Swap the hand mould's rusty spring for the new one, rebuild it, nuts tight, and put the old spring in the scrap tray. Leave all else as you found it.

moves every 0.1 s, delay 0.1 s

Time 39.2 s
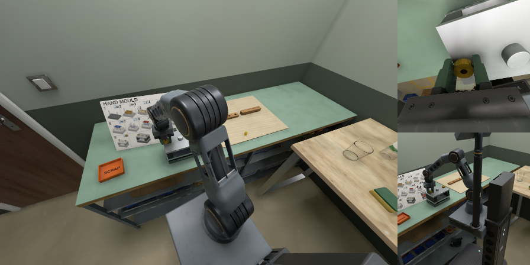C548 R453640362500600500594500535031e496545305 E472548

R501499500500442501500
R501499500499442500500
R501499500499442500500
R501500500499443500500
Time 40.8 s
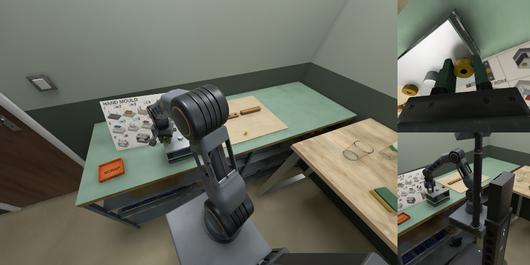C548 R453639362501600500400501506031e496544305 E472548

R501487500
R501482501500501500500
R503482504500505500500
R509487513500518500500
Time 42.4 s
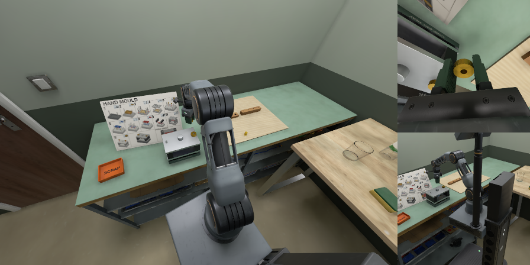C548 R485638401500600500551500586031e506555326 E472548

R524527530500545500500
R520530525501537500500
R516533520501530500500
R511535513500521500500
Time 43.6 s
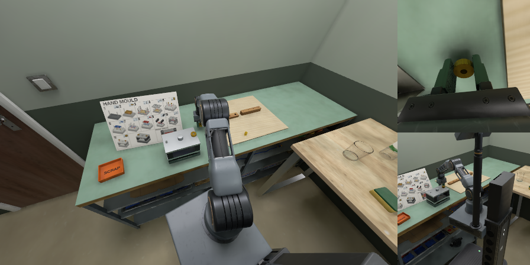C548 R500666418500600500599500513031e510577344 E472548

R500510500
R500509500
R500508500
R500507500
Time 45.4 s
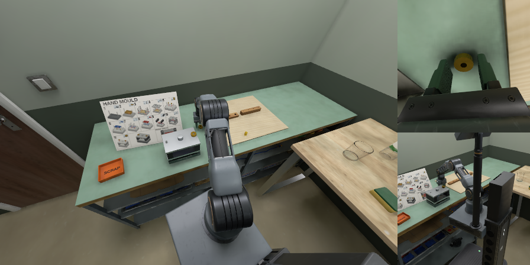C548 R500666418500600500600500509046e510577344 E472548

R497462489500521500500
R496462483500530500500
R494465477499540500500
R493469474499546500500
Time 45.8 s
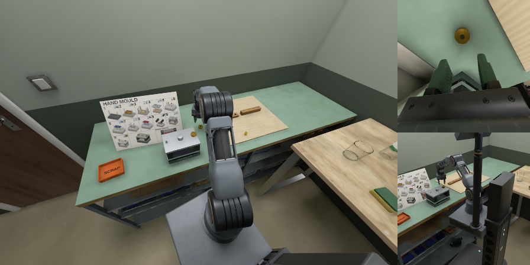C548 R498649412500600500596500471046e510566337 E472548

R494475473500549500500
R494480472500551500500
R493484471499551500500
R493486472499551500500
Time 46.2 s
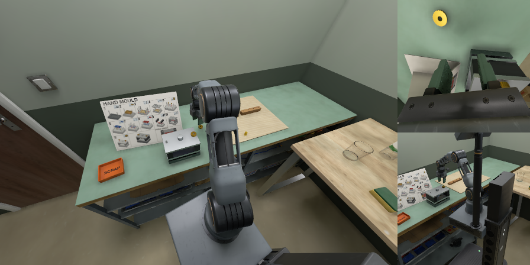C548 R495639399500600501550501413046e510554325 E472548

R493488472499551500500
R493489471499552500500
R493490471499551499500
R493491472500551499500
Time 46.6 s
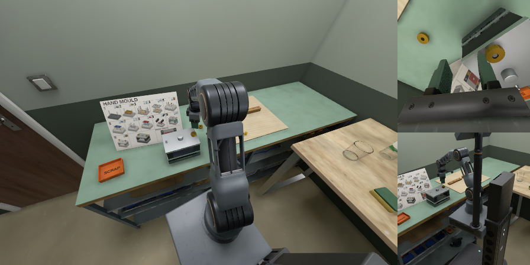C548 R492634386500600500473500404046e510546314 E472548

R494494473500550500500
R495498477499542500500
R496503485499528500500
R498505493500514500500
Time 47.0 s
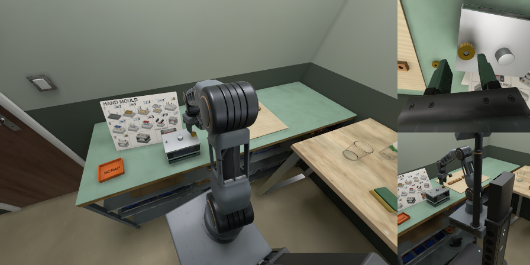C548 R490632376500600500422500438046e510541305 E472548

hold
hold
hold
R500505500
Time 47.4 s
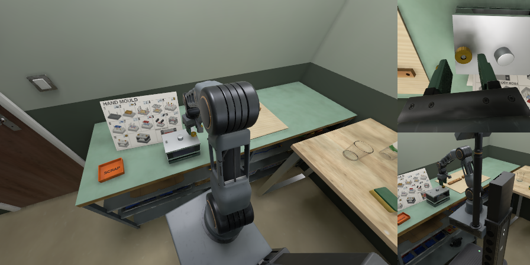C548 R489633375500600500415500448046e510541304 E472548

R500509500
R501514500
R501517500
R500515500
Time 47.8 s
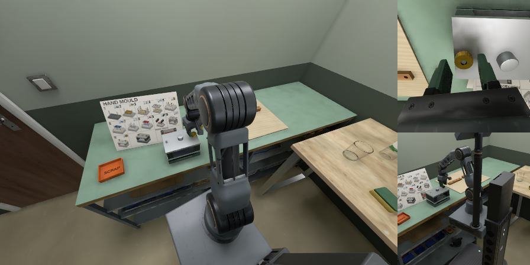C548 R489638375500600500415500448046e510542306 E472548

R500510500
hold
R500501500
R500500500500500500474
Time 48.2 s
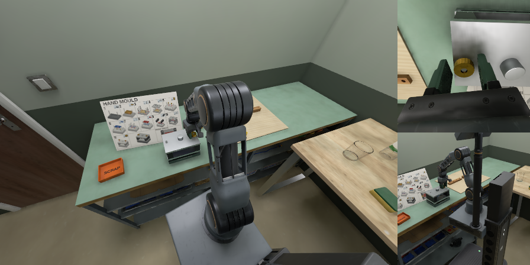C548 R489641374500600500415500448046e509543308 E472548

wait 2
R500501500
hold
R500500500
hold
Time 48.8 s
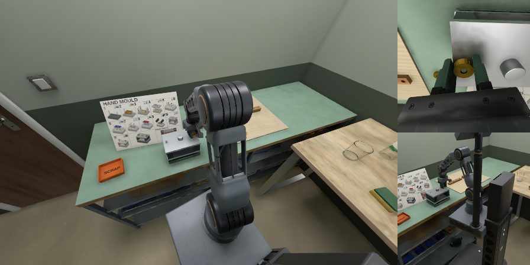C548 R489642374500600500415500448031e509543308 E472548

hold
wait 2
R500499500500476500500
R500499500500451500500
R500499500500443500500
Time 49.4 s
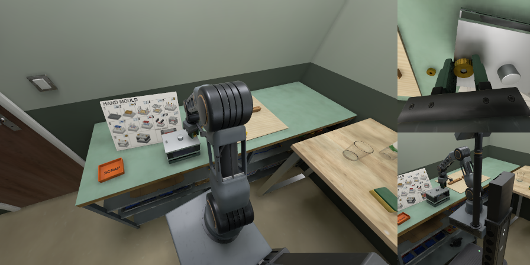C548 R489642374500600500424500436030e509543308 E472548

R500499500500442501500
R500499500500443501500
R500499500500442501500
R500499500499443501500
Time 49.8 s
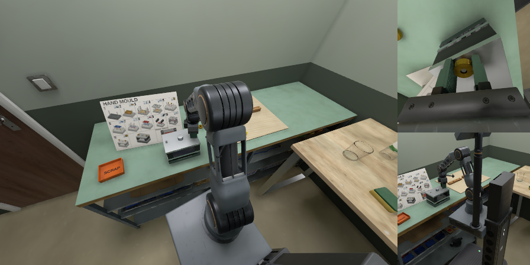C548 R489642374501600500512500401029e509543308 E472548

R500499500499443501500
R500499499499443501500
R500499499499442501500
R500499499499442501500
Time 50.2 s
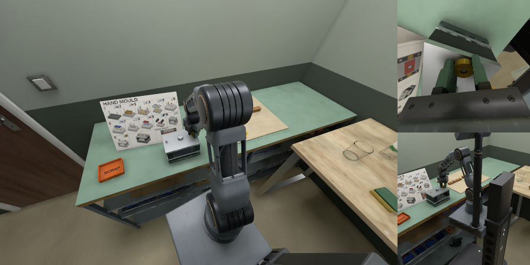C548 R489641374500600500584500446029e509543308 E472548

R500499499499442501500
R500499499499442501500
R500500499500443501500
R501500499500443501500
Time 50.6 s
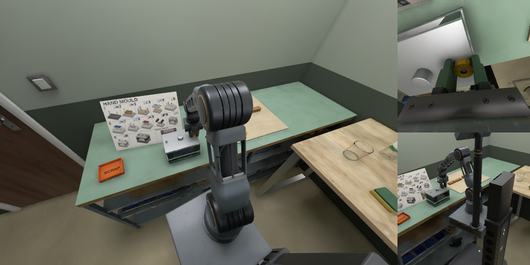C548 R489641375500600500595500531029e509543308 E472548

R501500499499442501500
R501500499499442501500
R501500499499442501500
R501500499499442501500
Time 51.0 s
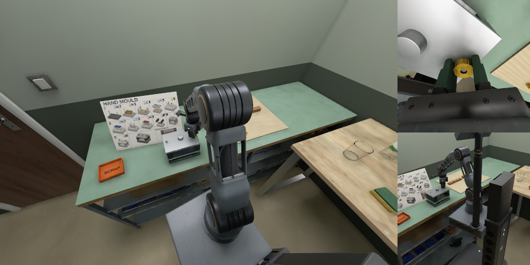C548 R489641375501600500536499593029e509543308 E472548

R501500500499443501500
R501500500499442501500
R501500500499443500500
R501500500499443500500
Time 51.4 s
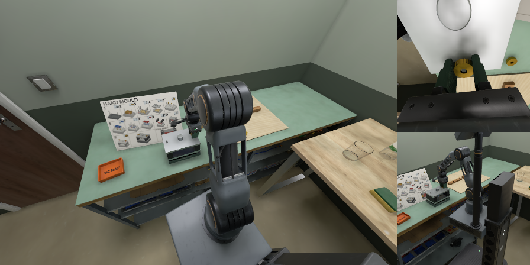C548 R489641375500600500450500587029e509543308 E472548

R501500500499442500500
R501500500499442501500
R501500500499450501510
R501500500500491500500
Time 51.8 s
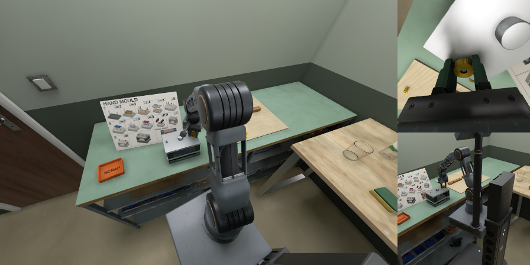C548 R489641374500600500402500518029e509543308 E472548

R501500500500535500500
R501500500500555500500
R501500500500559500500
R500500500500558500500
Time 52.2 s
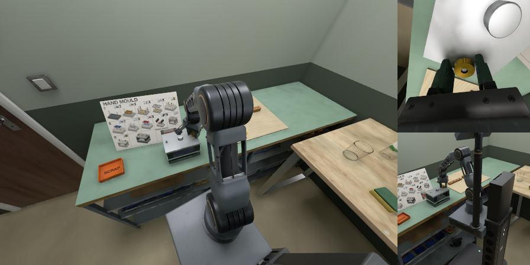C548 R489641374500600500422500562039e509543308 E472548

R499500500499558499500
R500499500499558499500
R500500501500558499500
R500500500500558500500
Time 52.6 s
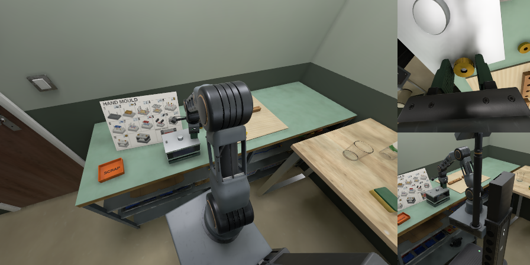C548 R489641374500600499499501600039e509543308 E472548

R500500500500557500500
R500500500500557499500
R500500500500557499500
R500500500500558500500
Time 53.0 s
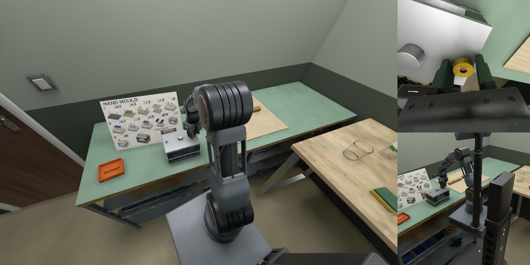C548 R489641374500600500577500564039e509543308 E472548

R500500500500558500500
R500500500500558500500
R500500500500557499500
R500500500500557499500
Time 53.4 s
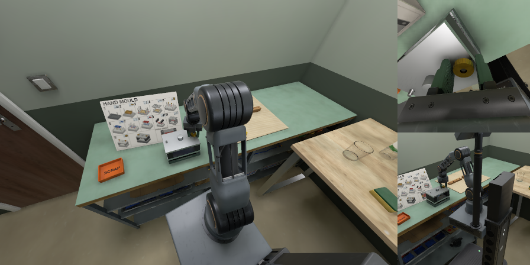C548 R489641374500600500598500481039e509543308 E472548

R500500500500558500500
R500500500500558500500
R500500500500558500500
R500500500500558500500
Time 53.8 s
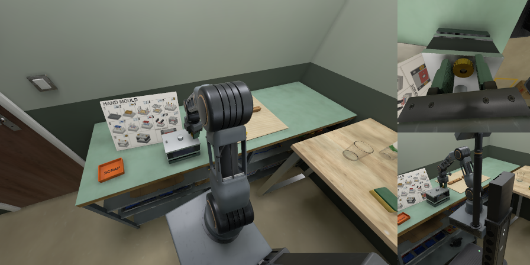C548 R489641374500600500547500412039e509543308 E472548

R500500500500557499500
R500500500500557499500
R500500500500558500481
R500500500500557500500
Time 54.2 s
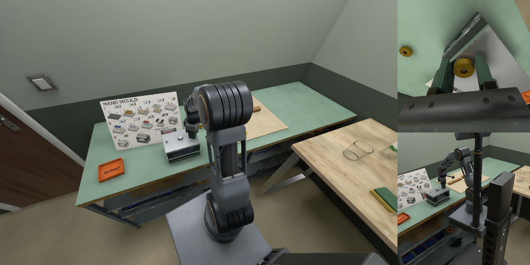C548 R489641374500600500461500408039e509543308 E472548

R500499500500553499500
R500500500500533500500
R500500500500511500500
hold
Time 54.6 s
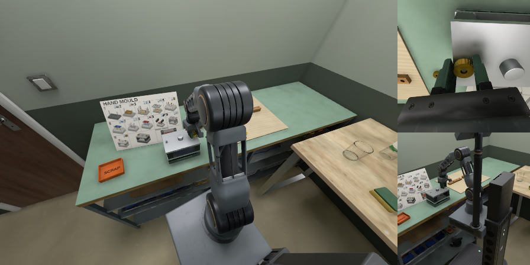C548 R489641374500600500415500448031e509543308 E472548

hold
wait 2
R500499501500475500500
R500499501500451500500
R500499500500444501500
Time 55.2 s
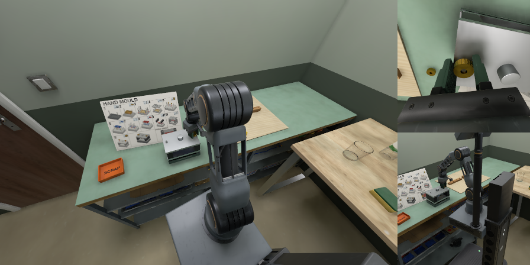C548 R489641374500600500431500428031e509543308 E472548

R500499500500442501500
R500499500500442501500
R500499500500443501500
R500499500500443501500
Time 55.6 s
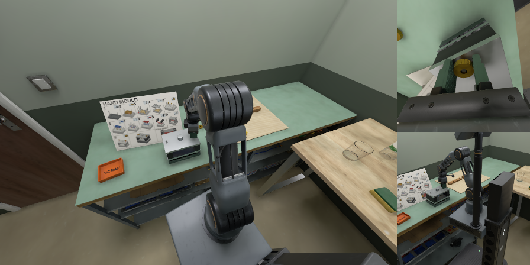C548 R489641374501600500501500400031e509543308 E472548

R500499500500442501500
R500499499500442501500
R500499499500443501500
R500499499500442501500
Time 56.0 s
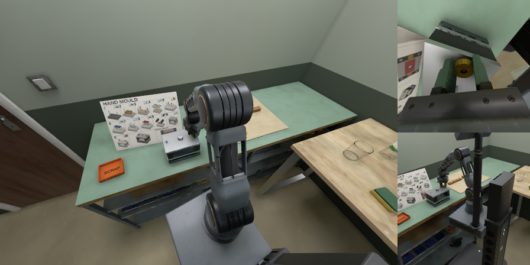C548 R489641375500600500584500446031e509543308 E472548

R500499499500442501500
R500499499500442501500
R500499499500442501500
R501499499499442501500
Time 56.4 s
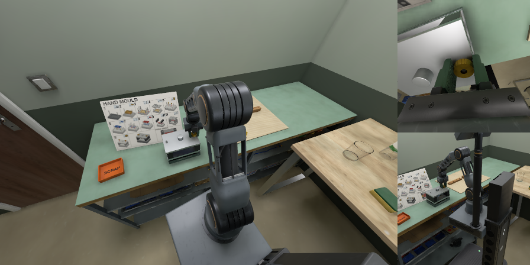C548 R489641375500600500598499521031e509543308 E472548

R501499499499443501500
R501500499499442501500
R501500499500443501500
R501500499500442501500
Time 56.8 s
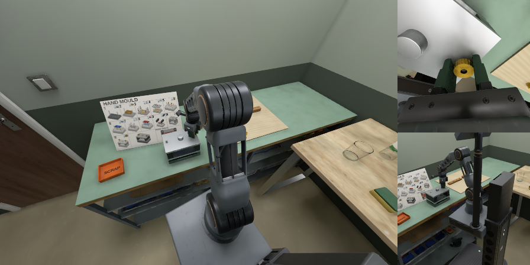C548 R489641375500600500536500593031e509543308 E472548

R501500499499442500500
R501500500500443500500
R501500500500442500500
R501500500500442500500
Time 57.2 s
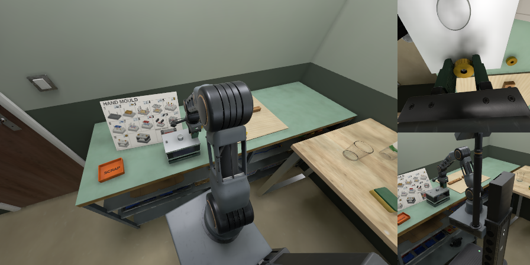C548 R489641374500600500451500587031e509543308 E472548

R501500500500442500500
R501500500500442500500
R501500500500450500510
R501500501500492500508
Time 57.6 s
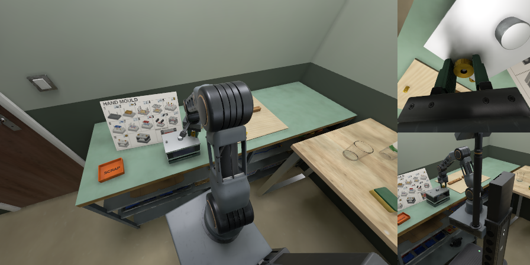C548 R489641374500600500402500518031e509543308 E472548

R501500501500535500500
R501500501500555500500
R500500500500558500500
R499500500500558500500
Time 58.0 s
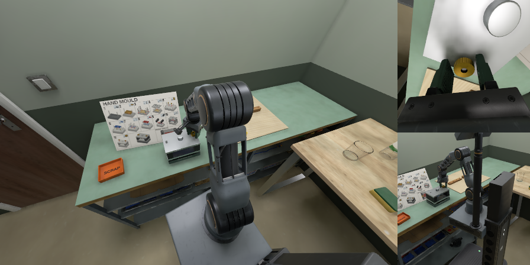C548 R489641375500600500422500563039e509543308 E472548

R500500500500558500500
R500500500499558499500
R500499500499558499500
R500500500500557500500
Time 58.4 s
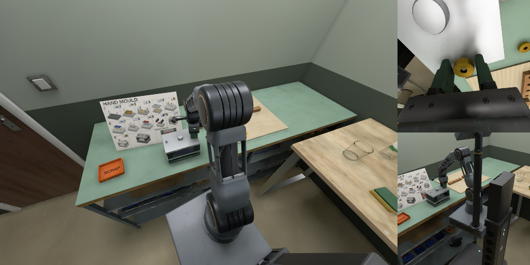C548 R489641375500600500500501600039e509543308 E472548

R500500500500557500500
R500500500500557499500
R500500500500558499500
R500500499500558500500
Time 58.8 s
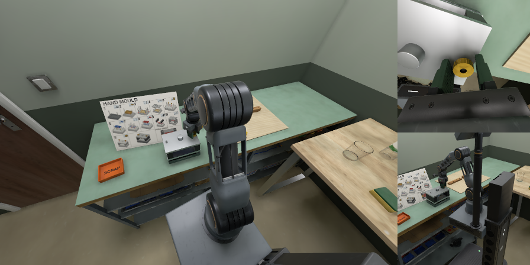C548 R489641375500600500577500564039e509543308 E472548

R500500500500558500500
R500500500500558500500
R500500500500557500500
R500500500500557499500
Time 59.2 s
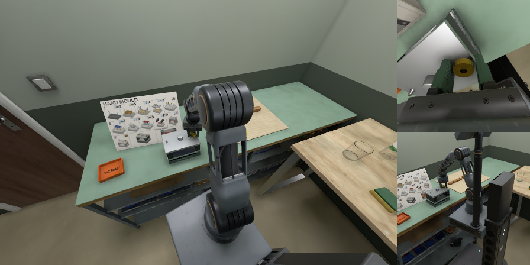C548 R489641374500600500598500480039e509543308 E472548

R500500500500557499500
R500500500500558500500
R500500500500558500500
R500500500500558500500
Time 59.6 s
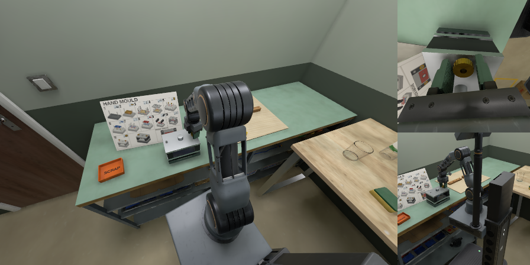C548 R489641374500600500547500412039e509543308 E472548

R500500500500558500500
R500499500500557500500
R500500500500557499481
R500500500500558499500
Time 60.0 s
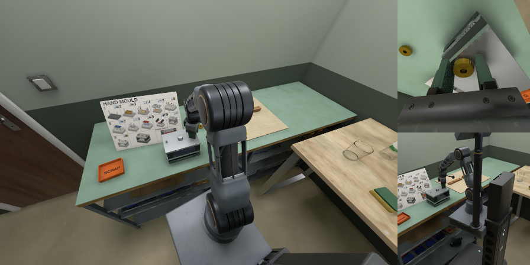C548 R489641374500600500462500408039e509543308 E472548

R500500500500554500500
R500500500500534500500
hold
hold
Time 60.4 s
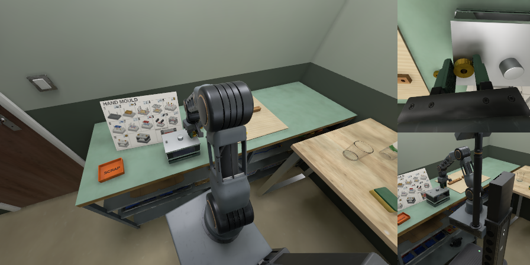C548 R489641374500600500415500448032e509543308 E472548

R500500500500500500500
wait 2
R500500500500475500500
R500500500500451500500
R500500500500443500500
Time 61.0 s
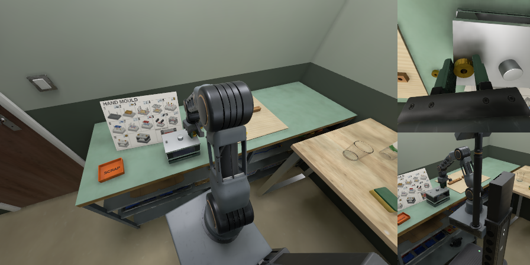C548 R489641374500600500423500436031e509543308 E472548

R500500500500443501500
R500500500500442501500
R500500500500442501500
R500500500500442501500
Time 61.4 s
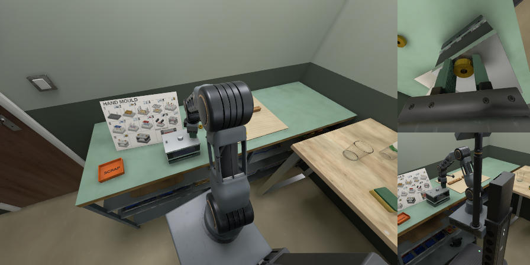C548 R489641374500600500500500400031e509543308 E472548

R500500500500442500500
R500500499500443500500
R500500499500443501500
R500500499500442501500
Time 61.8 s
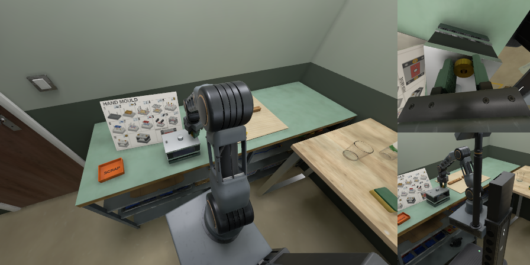C548 R489641375500600500571500429031e509543308 E472548

R500500499500442501500
R500500499500442501500
R500500499500443501500
R500500499499443501500
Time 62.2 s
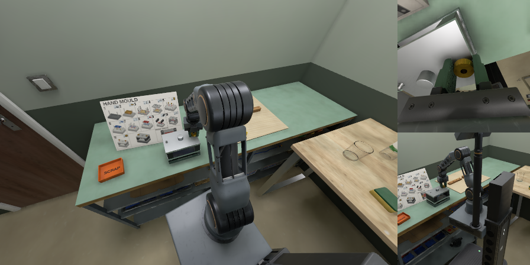C548 R489641375500600500598500521031e509543308 E472548

R501500499499442501500
R501500499500442501500
R501500499500442501500
R501500499499443500500
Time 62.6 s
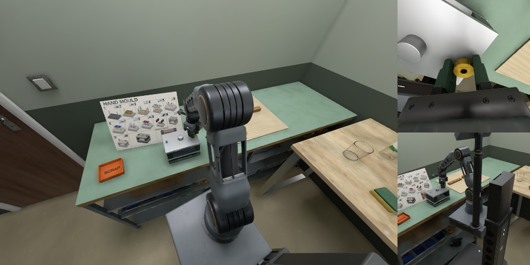C548 R489641375500600500555500583031e509543308 E472548

R501500499499443500500
R501500500500442500500
R501500500500442500500
R501500500500442500500
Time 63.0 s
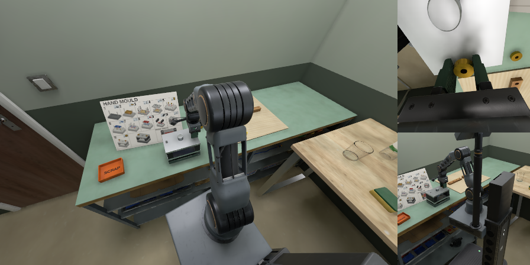C548 R489641374500600500461500592031e509543308 E472548

R501500500500443500500
R501500500500442500500
R501500500500450500510
R501500500499491500508
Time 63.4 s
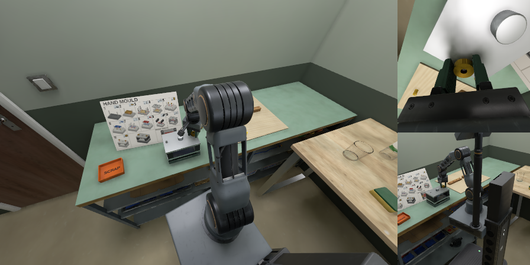C548 R489641374500600500404500527031e509543307 E472548

R501500501499535500500
R501500501500555500500
R500500500500559500500
R499500500500558499500
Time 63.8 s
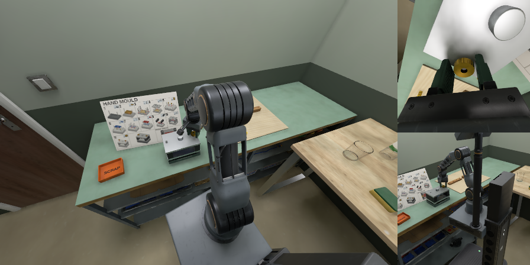C548 R489641375500600500416500554039e509543308 E472548

R500500500500558499500
R500500500500558500500
R500500500500558500500
R500500500500557499500
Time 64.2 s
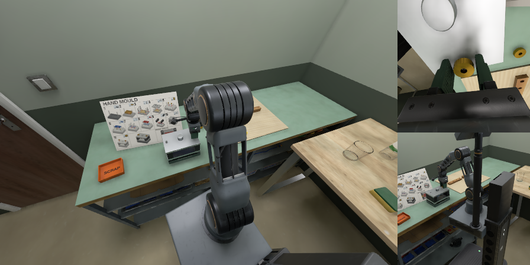C548 R489641374500600500489500599039e509543308 E472548

R500500500500558499500
R500500500500558500500
R500500500500557500500
R500500500500558500500
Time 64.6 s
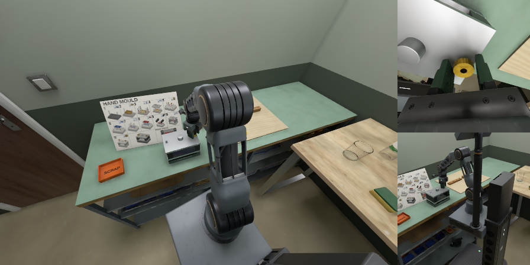C548 R489641374500600500569500572039e509543308 E472548

R500499500500558500500
R500499500500558500500
R500500500500558500500
R500500500500557500500
